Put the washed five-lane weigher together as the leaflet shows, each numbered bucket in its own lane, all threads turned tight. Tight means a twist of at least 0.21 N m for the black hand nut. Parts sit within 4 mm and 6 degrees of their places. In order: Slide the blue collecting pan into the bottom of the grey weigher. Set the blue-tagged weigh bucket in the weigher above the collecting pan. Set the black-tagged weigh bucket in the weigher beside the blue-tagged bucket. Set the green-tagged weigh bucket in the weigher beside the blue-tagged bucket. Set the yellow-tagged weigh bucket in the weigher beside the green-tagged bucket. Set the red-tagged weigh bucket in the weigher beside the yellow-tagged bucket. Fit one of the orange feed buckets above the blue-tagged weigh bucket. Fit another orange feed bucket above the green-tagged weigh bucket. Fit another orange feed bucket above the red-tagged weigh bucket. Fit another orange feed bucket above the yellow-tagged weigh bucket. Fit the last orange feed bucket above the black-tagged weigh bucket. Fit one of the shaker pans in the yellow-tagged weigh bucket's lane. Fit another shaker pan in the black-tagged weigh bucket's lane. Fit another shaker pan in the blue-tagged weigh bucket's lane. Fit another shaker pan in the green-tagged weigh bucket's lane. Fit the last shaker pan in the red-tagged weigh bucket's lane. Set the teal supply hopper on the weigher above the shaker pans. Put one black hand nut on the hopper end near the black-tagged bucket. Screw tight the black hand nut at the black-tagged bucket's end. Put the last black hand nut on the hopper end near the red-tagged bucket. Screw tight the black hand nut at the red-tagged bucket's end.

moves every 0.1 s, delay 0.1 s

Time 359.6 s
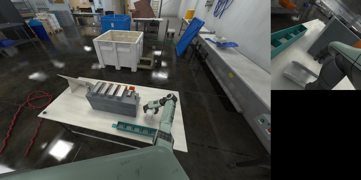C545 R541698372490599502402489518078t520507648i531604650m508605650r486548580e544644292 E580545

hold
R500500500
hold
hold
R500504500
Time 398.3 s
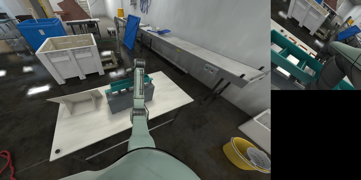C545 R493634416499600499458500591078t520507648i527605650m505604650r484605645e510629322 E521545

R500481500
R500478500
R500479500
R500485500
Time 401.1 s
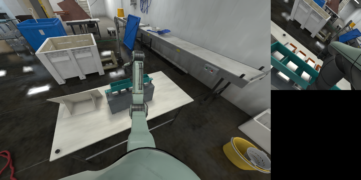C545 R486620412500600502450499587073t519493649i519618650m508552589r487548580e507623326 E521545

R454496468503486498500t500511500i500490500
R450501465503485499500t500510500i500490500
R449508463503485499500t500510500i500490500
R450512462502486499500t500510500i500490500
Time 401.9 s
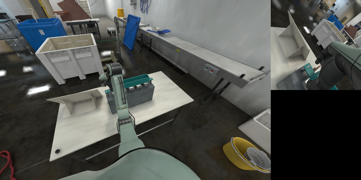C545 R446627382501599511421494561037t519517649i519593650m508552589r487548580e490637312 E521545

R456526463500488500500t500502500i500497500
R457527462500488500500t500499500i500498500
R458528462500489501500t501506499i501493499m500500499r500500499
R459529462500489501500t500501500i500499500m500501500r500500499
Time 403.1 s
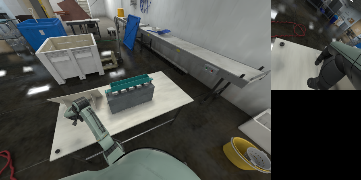C545 R391665332497600509401496512030t520522649i520589650m508553589r487548580e475655278 E521545

R460530462498487500500
R460530463498487499500
R459529463498487499500
R459528463498487500500
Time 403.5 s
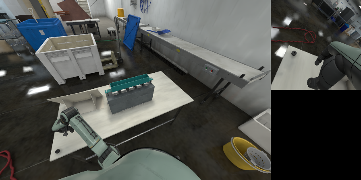C545 R371680313498600505401498490030t520522649i520589650m508553589r487548580e468654272 E521545

R459529464497486500500
R460530465497485499500
R463530469498486499500
R469530474498488500500
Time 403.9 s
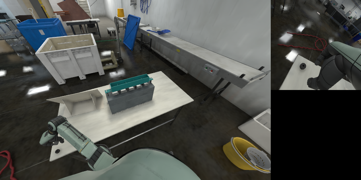C545 R354694297500600501405500468030t520522649i520589650m508553589r487548580e456648271 E521545

R480525483499492500500
R490518492500495500500
R496508498500498501500
hold
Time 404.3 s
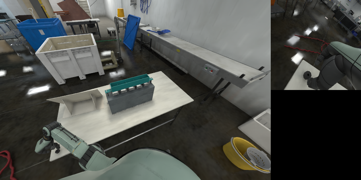C545 R348702292501600500408501460030t520522649i520589650m508553589r487548580e451644271 E521545

hold
R500500501
R500501500
R501506500
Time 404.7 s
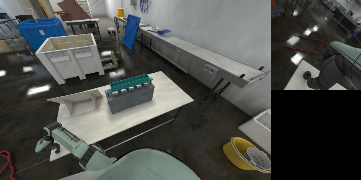C545 R348702292500600500408500460030t520522649i520589650m508553589r487548580e451644271 E521545

R501511501
R502515501
R501517501500500501500
R501517500
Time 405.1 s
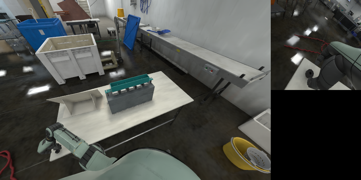C545 R348709293500600500408500460030t520522649i520589650m508553589r487548580e451644271 E521545

R501515500
R500512500
R500509500
R500505500
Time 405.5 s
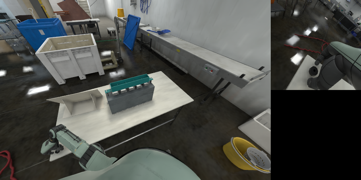C545 R348714293500600500408500460030t520522649i520589650m508553589r487548580e451644272 E521545

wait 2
Rt500503500i500498500
Rt500506500i500495500
Rt499509500i500491500
Rt500512500i501489500
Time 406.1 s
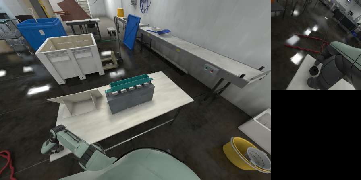C545 R348714293500600500408500460026t520525649i520586650m508553589r487548580e450644272 E521545

Rt500512500i501489500
Rt500512500i501494500
Rt500502500
Rt500504498i500495498r500500499
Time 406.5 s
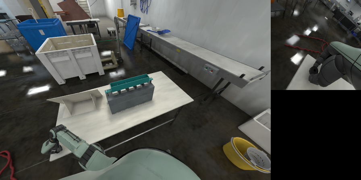C545 R348714293500600500408500460012t519534650i521577651m508553589r487548580e450643272 E521545

Rt501508497i502489497m500500496r500500496
Rt501513496i502486496
Ri502488497m500500496r500500496
Rt501514497i501488497m500500496r500500497
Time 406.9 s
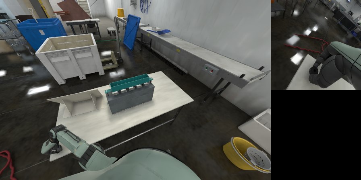C545 R348714293500600500408500460012t519534649i521575650m508553586r487548576e450643272 E521545

Rm500500496r500500497
Rm500500496r500500497
Rm500500496r500501497
R500500500
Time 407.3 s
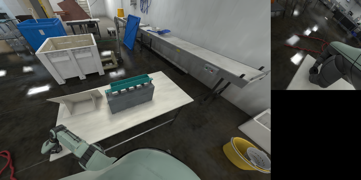C545 R348714293500600500408500460011t519534649i521575650m508553581r487549572e450644272 E521545

R500494500m500500497r500501497
R501486501m500500497r500501497
R507477505500501500500
R515471510500502500500
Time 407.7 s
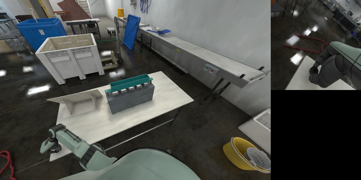C545 R350709294499600500408499461011t519534649i521576650m509553577r487550569e453645271 E521545

R527471519501504500500t502513496m500501499r500502499
R536473527501506500500
R541476531500506501500
R543477533500506500500
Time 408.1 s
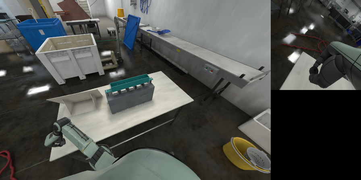C545 R361698302498600501406498467012t520534648i521576650m509554576r487552568e461650271 E521545

R544479534501507500500
R544479535501508500500
R544480535500509499500
R544481536500509499500
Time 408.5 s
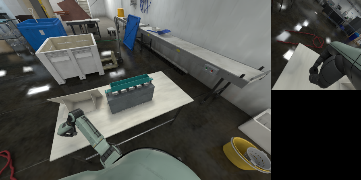C545 R381688317496600503403497478012t520534648i521576650m509554576r487552568e472656273 E521545

R544482536500510499500
R544483536500510498500
R544483537499510498500
R545484537499510498500
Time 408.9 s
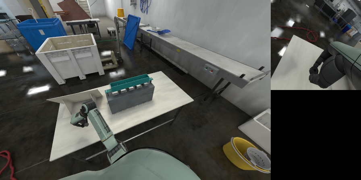C545 R400680333497600503400498493012t520534648i521576650m509554576r487552568e480657277 E521545

R545486537499510498500
R544487537499509499500
R541489534499508499500
R536491529498507499500
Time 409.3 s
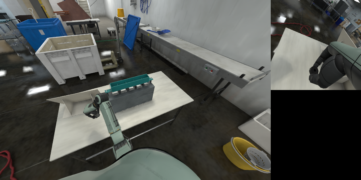C545 R419674349498600502400498507012t520534648i521576650m509554576r487552568e486656283 E521545

R527494521499506499500
R517497513500504499500
R508499506
hold
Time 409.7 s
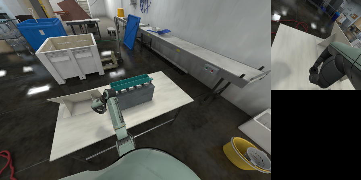C545 R429672357499600500401499514012t520534648i521576650m509554576r487552568e490655287 E521545

R500500501500500499500
R500500500
hold
B500500503
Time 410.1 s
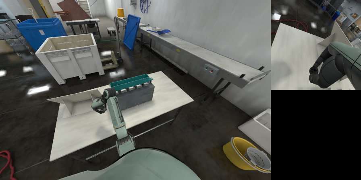C545 R430672357500600500401500514012t520534648i521576650m509554576r487552568e490655288 E521545

Rt501512497i502487496 B499500508
B498500514
B498500518
B498500523
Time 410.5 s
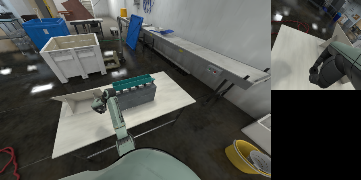C545 R429672357500600500401500514012t520534648i521575650m509554576r487552568e491655288 E521545

B497500529
B496500534
B496500538
R499499499 B496500542
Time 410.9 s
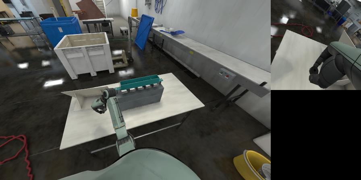C545 R430672357500600500401500514012t520534648i521575650m509554576r487552568e490655288 E521545

B495500547
R500500500 B494500551
B494500554
R499500499 B494500557
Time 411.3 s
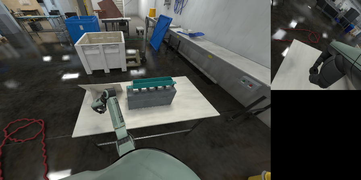C545 R429672357500600500401500514012t520534648i521575650m509554576r487552568e491655288 E521545

B494499561
B494499563
B494499565
B493499567
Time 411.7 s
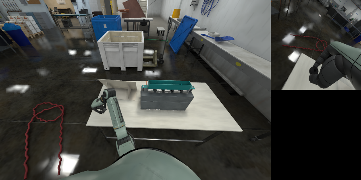C545 R429672357500600500401500514012t520534648i521575650m509554576r487552568e492655288 E521545

B493499568
B493499568
B493499569
B493499568
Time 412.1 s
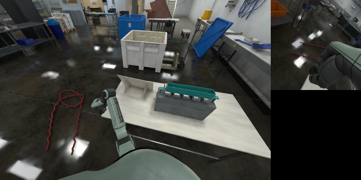C545 R429672357500600500401500514012t520534648i521575650m509554576r487552568e492655289 E521545

B494499568
B494499567
B493499567
B493499564
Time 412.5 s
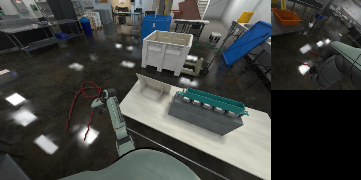C545 R429672357500600500401500514012t520534648i521575650m509554576r487552568e492655288 E521545

B494499561
B495499558
B495499556
B495499553
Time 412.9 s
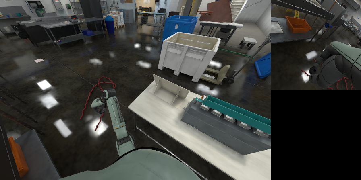C545 R429672357500600500401500514012t520534648i521575650m509554576r487552568e490655288 E521545

B495499548
B496499544
B496499540
B497499535
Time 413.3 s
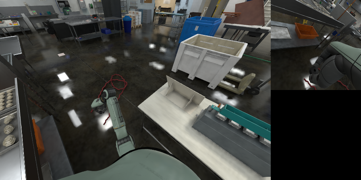C545 R429672357500600500401500514012t520534648i521575650m509554576r487552568e491655288 E521545

R501500501 B498499530
B498499526
B498499520
B499499514
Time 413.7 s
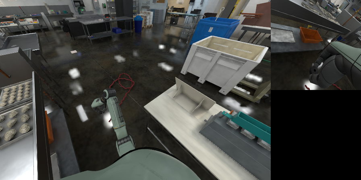C545 R429672357500600500401500514012t520534648i521575650m509554576r487552568e491655288 E521545

R501499500 B499499509
B500499505
B503499505
B508499511
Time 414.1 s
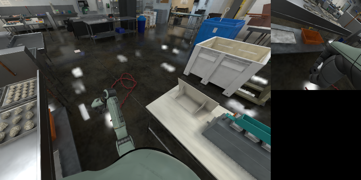C545 R430672357500600500401500514012t520534648i521575650m509554576r487552568e490655288 E521545

B513499520
B518499530
B522500540
R499500500 B526500549
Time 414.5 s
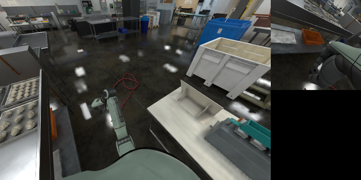C545 R430672357500600500401500514012t520534648i521575650m509554576r487552568e490655287 E521545

B531501556
B535502563
R500501501 B538503568
B542503570
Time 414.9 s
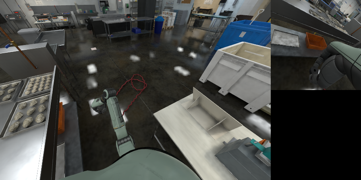C545 R429672357500600500401500514012t520534648i521575650m509554576r487552568e490655286 E521545

B545504572
R500500500 B546505575
B548505576
B549505573
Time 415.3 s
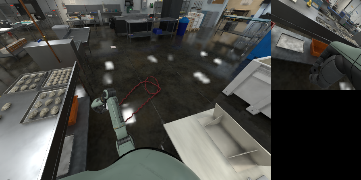C545 R429672357500600500401500514012t520534648i521575650m509554576r487552568e490655286 E521545

B550506573
B550506572
B550506568
B549505565
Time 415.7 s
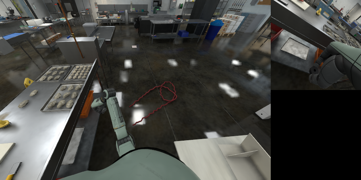C545 R429672357500600500401500514012t520534648i521575650m509554576r487552568e490655288 E521545

B547505562
Rt501512498i502486496 B545505558
B542504554
B539504548
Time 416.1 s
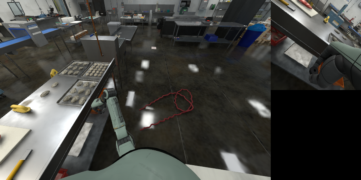C545 R429672357500600500401500514012t519533649i521575650m509554576r487552568e490655288 E521545

B536504545
R500500500 B532503539
B527503533
B523503527
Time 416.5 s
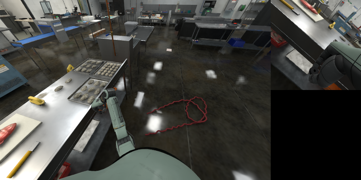C545 R429672357500600500401500514012t519533649i521575650m509554576r487552568e490655286 E521545

R500499499 B519502520
B514502512
R502499500 B509502508
hold
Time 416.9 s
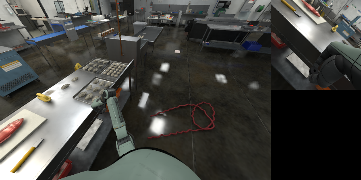C545 R429672357500600500401500514012t519533649i521575650m509554576r487552568e490655287 E521545

B506502498
B516502494
B529501484
B540500471
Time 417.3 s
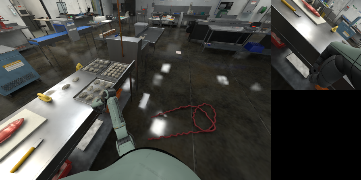C545 R430671358500600501401500514012t519533649i521575650m509554576r487552568e491655289 E521545

R503502505 B548500465
B551499464
B551498462
B547498466
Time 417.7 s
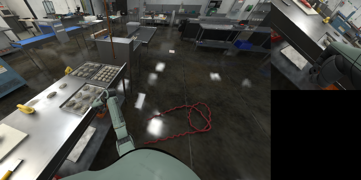C545 R430672357500600500401500514012t519533649i521575650m509554576r487552568e488655285 E521545

B540498472
R500499499t502514497i502487496 B529498478
B516499485
R498498496 B506499492
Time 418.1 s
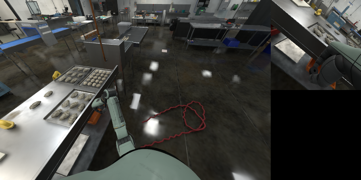C545 R430672357500600500401500514012t519534649i521575650m509554576r487552568e489655286 E521545

B505499493
B509499489
B514499481
B519498474
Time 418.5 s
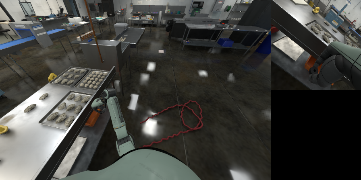C545 R430672357500600500401500514012t520534649i521575650m509554576r487552568e490655288 E521545

R502500502 B524498467
B528498462
R501500500 B531498456
B535497450
